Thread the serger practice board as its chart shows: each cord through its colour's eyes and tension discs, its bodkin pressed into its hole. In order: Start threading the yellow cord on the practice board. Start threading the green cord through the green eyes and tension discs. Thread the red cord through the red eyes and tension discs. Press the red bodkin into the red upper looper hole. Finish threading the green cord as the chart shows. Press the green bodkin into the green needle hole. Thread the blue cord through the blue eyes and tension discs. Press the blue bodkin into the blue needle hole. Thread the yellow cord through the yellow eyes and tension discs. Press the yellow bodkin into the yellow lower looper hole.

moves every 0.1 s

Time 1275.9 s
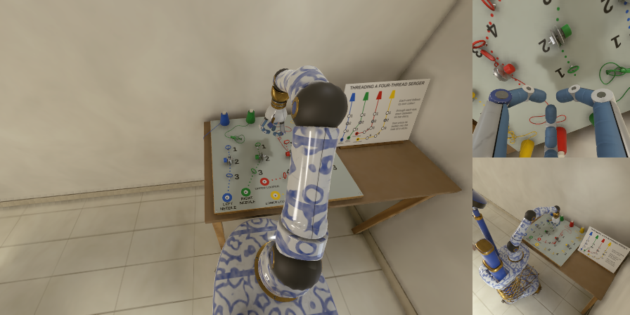C551 R540640395500600499442501581018t500483633i515508632m485508633e538552317 E493551

R460506530
R461509529
R462513529
R463518528
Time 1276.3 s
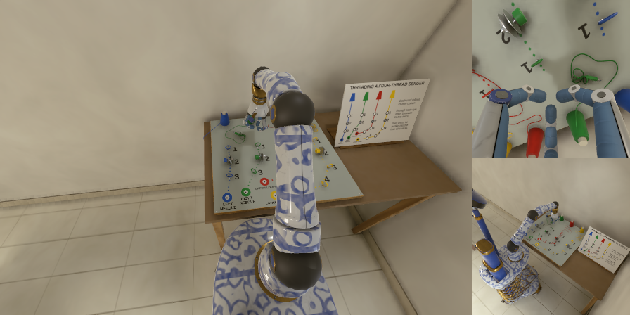C551 R523645408501600499442501581018t500483633i515508632m485508633e531563328 E493551

R466523526
R474530520
R483532514
R491521507
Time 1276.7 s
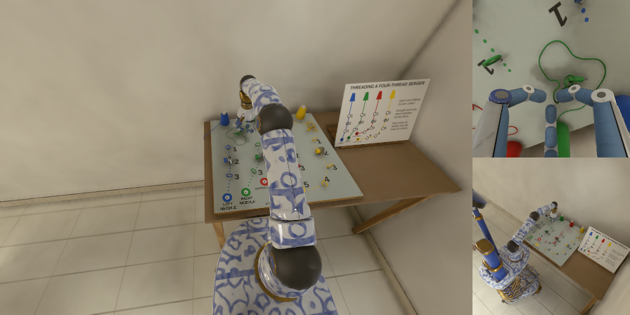C551 R513657416501600499442501581018t500483633i515508632m485508633e525577337 E493551

hold
hold
R501500500500500501500
hold
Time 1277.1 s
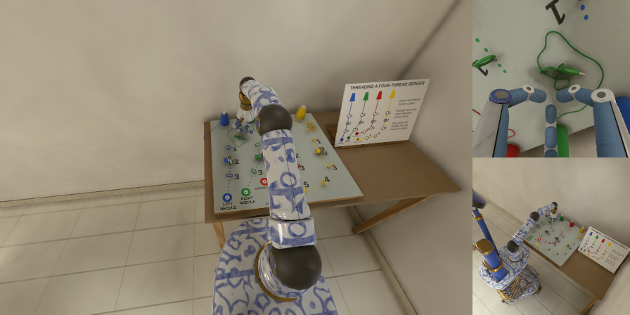C551 R513658416500600500442500581018t500483633i515508632m485508633e525578338 E493551

hold
hold
hold
hold
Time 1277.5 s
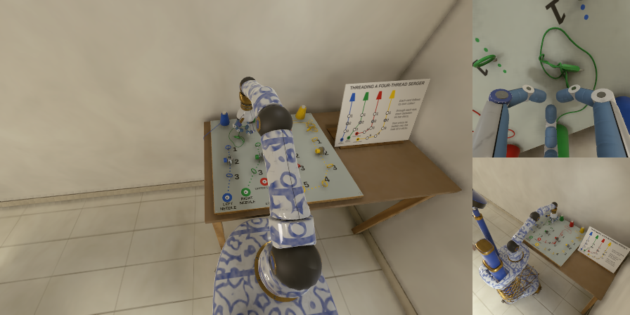C551 R513658416500600500442500581018t500483633i515508632m485508633e525578338 E493551

hold
R497501499
R483507492
R471513487
